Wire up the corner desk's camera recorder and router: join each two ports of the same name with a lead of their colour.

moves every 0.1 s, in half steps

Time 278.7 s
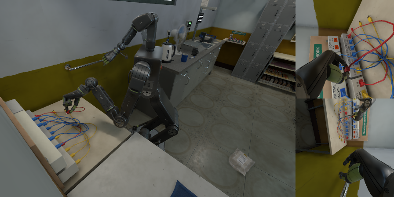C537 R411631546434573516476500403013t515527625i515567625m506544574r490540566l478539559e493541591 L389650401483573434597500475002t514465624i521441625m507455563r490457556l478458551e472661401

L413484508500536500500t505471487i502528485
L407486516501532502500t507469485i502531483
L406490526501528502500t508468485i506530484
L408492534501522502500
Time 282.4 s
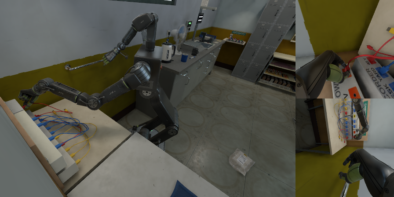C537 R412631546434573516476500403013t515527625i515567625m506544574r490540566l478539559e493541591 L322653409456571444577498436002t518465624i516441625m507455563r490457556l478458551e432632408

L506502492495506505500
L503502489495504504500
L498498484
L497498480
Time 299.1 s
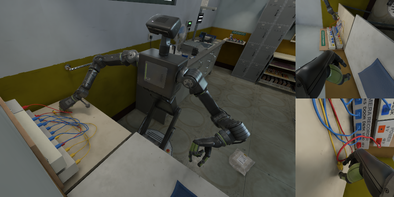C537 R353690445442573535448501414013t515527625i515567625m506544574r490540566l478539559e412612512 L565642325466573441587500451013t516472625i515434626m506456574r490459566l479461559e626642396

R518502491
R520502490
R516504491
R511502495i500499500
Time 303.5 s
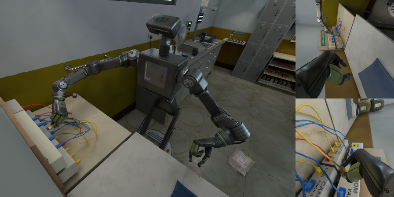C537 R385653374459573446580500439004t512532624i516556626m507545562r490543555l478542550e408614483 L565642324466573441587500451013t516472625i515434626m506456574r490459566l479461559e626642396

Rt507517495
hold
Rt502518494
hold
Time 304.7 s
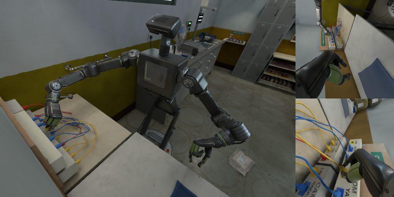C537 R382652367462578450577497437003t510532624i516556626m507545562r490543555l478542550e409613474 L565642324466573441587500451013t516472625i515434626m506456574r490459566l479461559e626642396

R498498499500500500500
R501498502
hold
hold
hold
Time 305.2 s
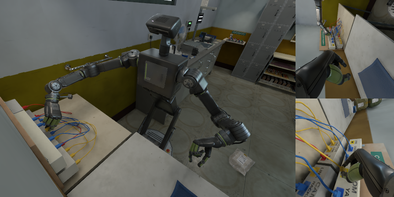C537 R382652367463578450578497437003t510532624i516556626m507545562r490543555l478542550e409613473 L565642324466573441587500451013t516472625i515434626m506456574r490459566l479461559e626642396

R499498502498504494500
R499498502495506491500
R501498502495508489500
R501498504494508487500
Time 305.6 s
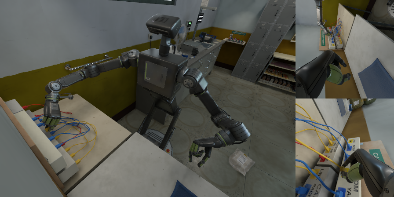C537 R382652367466579449574489433003t510532624i516556626m507545562r490543555l478542550e409614474 L565642324466573441587500451013t516472625i515434626m506456574r490459566l479461559e626642396

R501498504495508489500e498500507
R499498504495506491500
R499498502496504495500
R501498502
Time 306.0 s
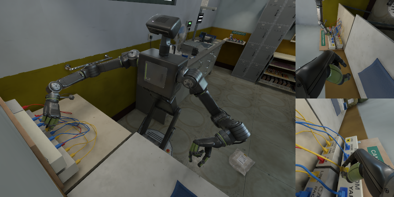C537 R381652367468580449570483431003t510532624i516556625m507545562r490543555l478542550e409614475 L565642324466573441587500451013t516472625i515434626m506456574r490459566l479461559e626642396

hold
hold
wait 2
R498500499
R495500495
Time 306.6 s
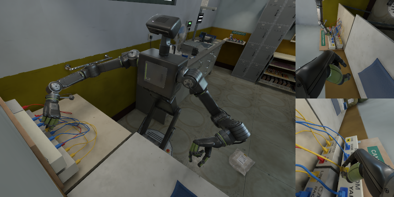C537 R381652367468580449570483431003t510532624i516556625m507545562r490543555l478542550e409614475 L565642324466573441587500451013t516472625i515434626m506456574r490459566l479461559e626642396

R494498493
R496498493
R496498493
R494496493500500500500t503521493i503481492
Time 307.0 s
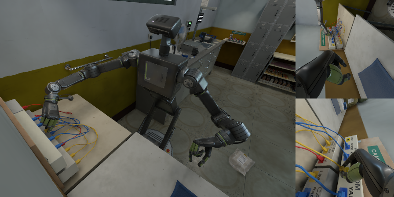C537 R381652365469580449570483431003t512532624i516556625m507545562r490543555l478542550e410614472 L565642325466573441587500451013t516472625i515434626m506456574r490459566l479461559e626642396

R494498493t503524491i504477490
Rt503528489i505474487
Rt503531487i506471485
Rt503533485i505468482
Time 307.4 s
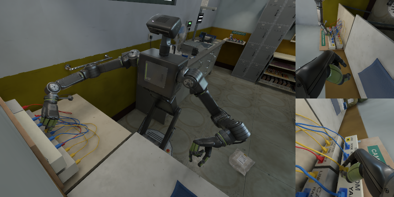C537 R381652365469580449570483431003t512533624i517556626m507545562r490543555l478542550e410614471 L565642325466573441587500451013t516472625i515434626m506456574r490459566l479461559e626642396

Rt504534484i506467481
R493498498498498501500
R494498500498496501500t504533485
R491498496
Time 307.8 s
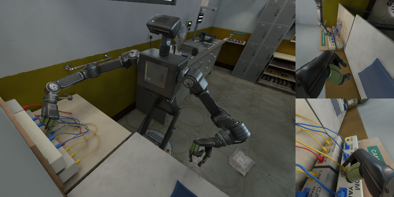C537 R381652365470580448572483432002t512533624i517556626m507545562r490543555l478542550e410615471 L565642325466573441587500451013t516472625i515434626m506456574r490459566l479461559e626642396

R488498493500498500500
R487498491
R487500491
R485500492
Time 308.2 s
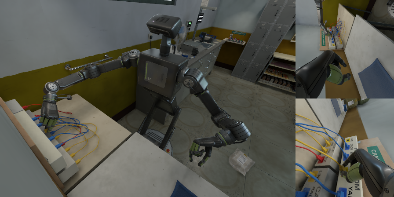C537 R381652365471580448572483433002t513533624i517556626m507545562r490543555l478542550e410614470 L566642325466573441587500451013t516472625i515434626m506456574r490459566l479461559e626642396

Rt502533485i506466481
Rt506534485
hold
R488502493499502502500
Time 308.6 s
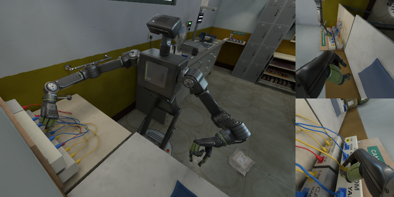C537 R381652365471580448572483433002t515533624i517557626m507545562r490543555l478542550e410614469 L566642325466573441587500451013t516472625i515434626m506456574r490459566l479461559e626642396

R496504499499504502500
R502504506498506501500
R504506505500504500500
hold
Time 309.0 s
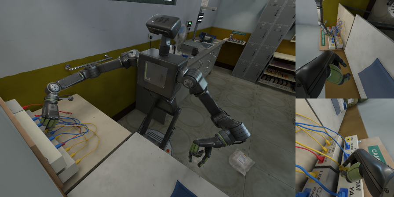C537 R381653365468580449570483431002t512533624i517556626m507545562r490543555l478542550e410615472 L565642324466573441587500451013t516472625i515434626m506456574r490459566l479461559e626642396

R500500500t505531486i505469483
R499498498t506524491i504476488
R499498496t506516495i502483493m500501499
R497498497t506518494i502482492
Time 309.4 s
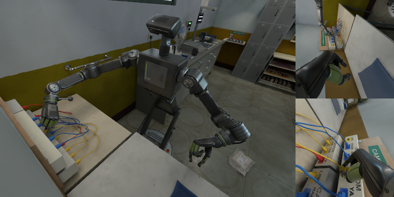C537 R381653365469580449570483431004t512532624i516557626m507546562r490543555l478542550e410615471 L565642324466573441587500451013t516472625i515434626m506456574r490459566l479461559e626642396

Rt506522492i504478490
Rt506526490i505475488m500499501
Rt506529488i506472486
Rt506531487i506469484
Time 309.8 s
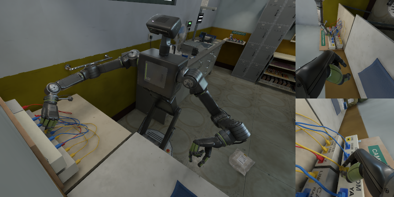C537 R381653365469580449570483431003t512533624i516556625m507545563r490543555l478542550e410615471 L565642324466573441587500451013t516472625i515434626m506456574r490459566l479461559e626642396

Rt507534484i507467481
R496494499503498497500
R494490500507496494500
R491492498505496496500
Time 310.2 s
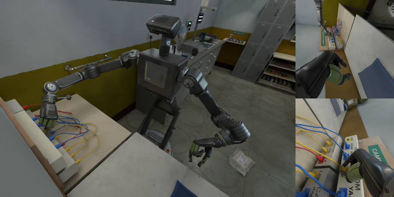C537 R380652365472582451571484432002t512533624i516556625m507545563r490543555l478542550e410614469 L565642324466573441587500451013t516472625i515434626m506456574r490459566l479461559e626642396

R490494494
R488496495
R488498495
hold
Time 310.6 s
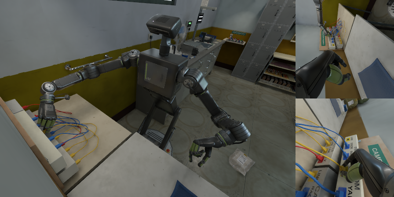C537 R380652364473583451572484433002t512533624i517556625m507545563r490543555l478542550e411613466 L565642324466573441587500451013t516472625i515434626m506456574r490459566l479461559e626642396

R491498498
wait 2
R491500496499502502500t507535484i506466481
R488502495498500507500
R484502494501492510500
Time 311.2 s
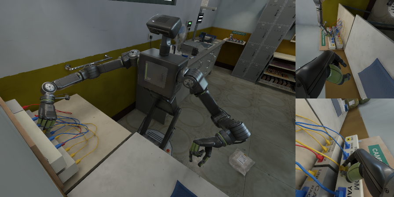C537 R379652364471582450573486434002t513533624i517556626m507545563r490543555l478542550e411613466 L566642325466573441587500451013t516472625i515434626m506456574r490459566l479461559e626642396

R479500493503486512500
R476500490506484513500
R474500489506484513500
R472500489503488512500i506465479
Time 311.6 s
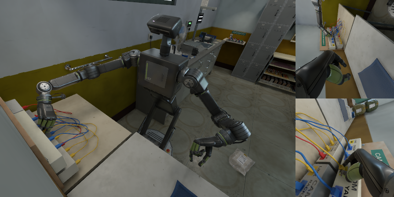C537 R379652363472582450583494444002t516534624i517557626m507545563r490543555l478542550e412610459 L566642325466573441587500451013t516472625i515434626m506456574r490459566l479461559e626642396

R472502489503490510500
R476504488500496508500
R480504489499502504500
R486504496495514497500
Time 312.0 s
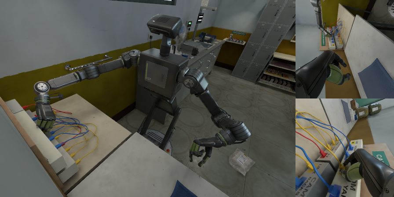C537 R378652362472582450585497447001t518536624i517559626m507545563r490543555l478542550e413608455 L566642325466573441587500451013t516472625i515434626m506456574r490459566l479461559e626642396

R489504499491526490500
R492502500489530484500
R492502502489528484500e491514542
R492500502492518492500
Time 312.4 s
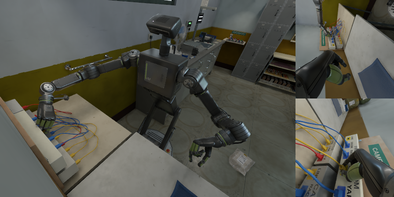C537 R378652363471582450572484432001t513536623i517559626m507545563r490543555l478542550e411613464 L565642324466573441587500451013t516472625i515434626m506456574r490459566l479461559e626642396

hold
Rt508533484i507463480
hold
R492498500t506525489i504471486
R494498502t502509497i501489496
R496496501t500499500i500501500
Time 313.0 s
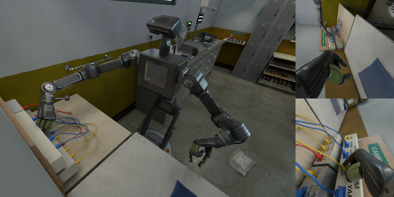C537 R378652363471581450571484432002t513535624i517559626m507545563r490543555l478542550e411613466 L565642324466573441587500451013t516472625i515434626m506456574r490459566l479461559e626642396

R499496502t500497500i500503500
R499494504t500496500i500505500
R507488517t501493500i499508499m500499505r500498504l501498503
R518478534t502495500i498506499m500498507r500499503l500499503
